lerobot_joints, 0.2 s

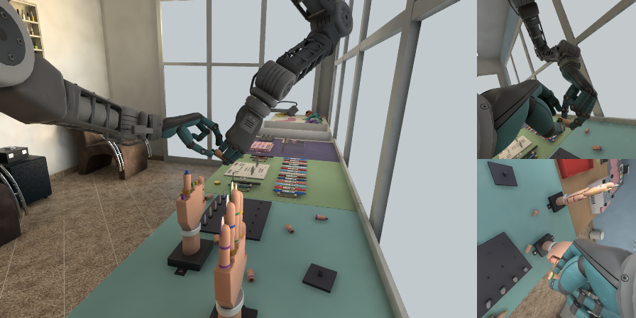R joints -9 65 -97 130 -47 -44 -24, 32 -152 227, 71 2 -71, -47 76 -45, 4, tips 15 33 124, 16 60 125, 7 45 63, -10 42 56. L joints -28 12 -40 101 79 -62 -88, 57 -124 254, -37 -61 -70, 0 76 -65, 22, tips 15 -28 125, 24 -66 125, 6 -66 125, -10 -40 66. Torso joints 676. Camera -503 283 425, 72 -63 -28, -66 -75 2
{"right_j1.pos": -8.9, "right_j2.pos": 65.2, "right_j3.pos": -96.6, "right_j4.pos": 130.1, "right_j5.pos": -47.3, "right_j6.pos": -43.9, "right_j7.pos": -24.2, "right_grip.pos": 4, "right_thumb_x.pos": 15.2, "right_thumb_y.pos": 33.0, "right_thumb_z.pos": 124.1, "right_index_x.pos": 15.6, "right_index_y.pos": 59.7, "right_index_z.pos": 125.2, "right_middle_x.pos": 6.8, "right_middle_y.pos": 44.8, "right_middle_z.pos": 63.5, "right_ring_x.pos": -10.0, "right_ring_y.pos": 42.3, "right_ring_z.pos": 55.8, "left_j1.pos": -27.7, "left_j2.pos": 12.5, "left_j3.pos": -40.2, "left_j4.pos": 101.2, "left_j5.pos": 78.9, "left_j6.pos": -62.1, "left_j7.pos": -88.5, "left_grip.pos": 23, "left_thumb_x.pos": 15.1, "left_thumb_y.pos": -28.3, "left_thumb_z.pos": 124.6, "left_index_x.pos": 23.5, "left_index_y.pos": -65.7, "left_index_z.pos": 125.3, "left_middle_x.pos": 6.0, "left_middle_y.pos": -65.5, "left_middle_z.pos": 125.3, "left_ring_x.pos": -10.2, "left_ring_y.pos": -40.4, "left_ring_z.pos": 66.4, "t1.pos": 675.9}

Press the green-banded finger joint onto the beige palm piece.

{"right_j1.pos": -8.9, "right_j2.pos": 65.2, "right_j3.pos": -96.6, "right_j4.pos": 130.1, "right_j5.pos": -47.2, "right_j6.pos": -43.9, "right_j7.pos": -24.2, "right_grip.pos": 0, "right_thumb_x.pos": 16.2, "right_thumb_y.pos": 44.0, "right_thumb_z.pos": 120.1, "right_index_x.pos": 17.7, "right_index_y.pos": 48.9, "right_index_z.pos": 122.0, "right_middle_x.pos": 6.8, "right_middle_y.pos": 44.8, "right_middle_z.pos": 63.3, "right_ring_x.pos": -9.9, "right_ring_y.pos": 42.0, "right_ring_z.pos": 56.4, "left_j1.pos": -26.2, "left_j2.pos": 12.8, "left_j3.pos": -41.9, "left_j4.pos": 99.4, "left_j5.pos": 80.2, "left_j6.pos": -61.3, "left_j7.pos": -88.6, "left_grip.pos": 13, "left_thumb_x.pos": 15.1, "left_thumb_y.pos": -32.0, "left_thumb_z.pos": 124.6, "left_index_x.pos": 23.5, "left_index_y.pos": -60.8, "left_index_z.pos": 125.3, "left_middle_x.pos": 6.0, "left_middle_y.pos": -60.6, "left_middle_z.pos": 125.3, "left_ring_x.pos": -10.2, "left_ring_y.pos": -40.4, "left_ring_z.pos": 65.9, "t1.pos": 675.9}
